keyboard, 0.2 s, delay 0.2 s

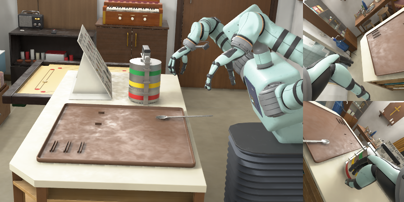R 140 500 1851, 1 100 -2, -95 1 -32, 20, tips 12 23 104, 20 56 106, 5 56 105. L 227 372 1265, 0 100 0, 86 0 52, 81, tips 13 10 103, 18 -89 104, 3 -90 105. Base. Camera 640, 2 33 95, 100 -5 0

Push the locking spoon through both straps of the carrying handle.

R> a2 f11 s25 k1 q8
